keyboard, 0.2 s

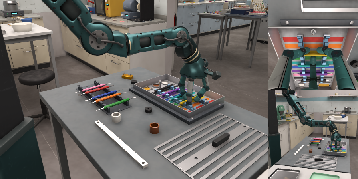R 204 379 737, 0 100 -1, -99 0 -11, 25, tips 0 -21 152, 18 10 152, -18 10 153. Base. Camera 402, -1 42 91, 100 2 0

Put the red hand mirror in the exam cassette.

> r10
